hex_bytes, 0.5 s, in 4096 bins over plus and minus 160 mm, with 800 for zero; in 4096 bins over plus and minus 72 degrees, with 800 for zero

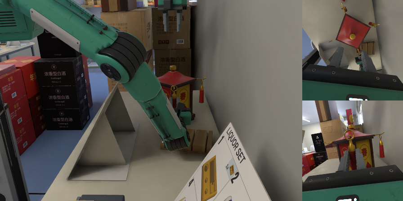R 77 373 993, 4 -31 95, 100 -1 -5, 16. L 85 111 1151, 0 100 -2, 85 -1 -53, 48. Base. Camera 528, -1 35 94, 100 4 0

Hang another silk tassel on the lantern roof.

70E7FA8AC800800800FF38057FF802800800800910800800800
